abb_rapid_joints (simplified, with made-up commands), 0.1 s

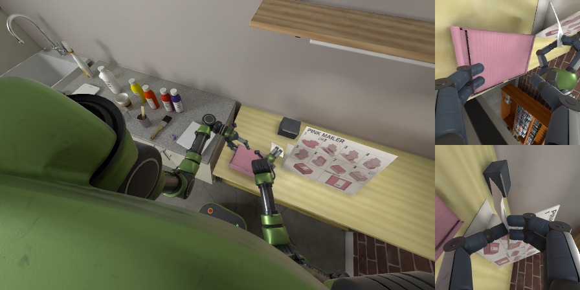R joints -30 -6 100 -27 -72 54, 562 -115 151, 90 -33 -27, 26 -9 96, 0, tips 0 -6 128, 12 7 130, -12 6 130. L joints 8 5 87 82 -97 91, 493 78 152, 1 -67 -74, 2 -74 67, 72, tips 0 45 145, 12 -44 146, -12 -44 147. Torso joints 780. Base. Camera 91 29 916, 41 21 -89, 45 -90 0
T_ROB_R: MoveAbsJ [-30.3,-5.8,99.6,-27.2,-72.5,53.8], v10, fine, tool0;
T_ROB_R: g_MoveTo 0.0;
T_ROB_R: Set_thumb [0.0,-6.5,127.9];
T_ROB_R: Set_index [11.5,6.9,129.7];
T_ROB_R: Set_middle [-11.5,6.3,129.9];
T_ROB_L: MoveAbsJ [8.2,4.7,86.7,82.1,-97.1,90.6], v10, fine, tool0;
T_ROB_L: g_MoveTo 72.1;
T_ROB_L: Set_thumb [0.0,44.9,145.5];
T_ROB_L: Set_index [11.5,-44.4,146.4];
T_ROB_L: Set_middle [-11.5,-44.2,146.7];
Set_torso [779.8];
Set_base [0.0,0.0,0.0];

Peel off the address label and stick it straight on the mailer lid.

T_ROB_R: MoveAbsJ [-39.6,-10.3,103.1,-30.4,-76.5,63.4], v400, fine, tool0;
T_ROB_R: Set_thumb [0.0,-2.8,125.0];
T_ROB_R: Set_index [11.5,3.0,127.7];
T_ROB_R: Set_middle [-11.5,3.0,127.6];
T_ROB_L: MoveAbsJ [8.2,4.7,86.6,82.1,-97.1,90.5], v10, fine, tool0;
T_ROB_L: g_MoveTo 71.8;
T_ROB_L: Set_index [11.5,-44.3,146.7];
T_ROB_L: Set_middle [-11.5,-43.9,146.9];
Set_base [0.0,-0.1,0.0];
